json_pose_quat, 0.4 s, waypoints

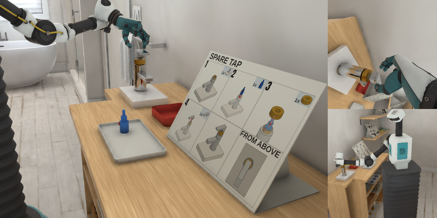R 596 -372 1072, -35 -67 -66, 89 -46 -1, 49, tips 15 15 124, 24 78 126, 6 78 125, -10 40 66, -21 39 60. Base. Camera -375 -1354 1286, 71 61 -34, 65 -76 0
{"arm": {"position": [0.596, -0.372, 1.072], "rotation": [0.212, 0.777, 0.473, -0.356], "gripper": 0.049, "thumb": [0.015, 0.015, 0.124], "index": [0.024, 0.078, 0.126], "middle": [0.006, 0.078, 0.125], "ring": [-0.010, 0.040, 0.066], "little": [-0.021, 0.039, 0.060]}, "base": [0.000, 0.000, 0.000]}

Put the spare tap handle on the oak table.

{"arm": {"position": [0.585, -0.394, 1.045], "rotation": [0.213, 0.777, 0.473, -0.356], "gripper": 0.036, "thumb": [0.015, 0.020, 0.124], "index": [0.024, 0.074, 0.125], "middle": [0.006, 0.074, 0.125], "little": [-0.021, 0.039, 0.059]}}
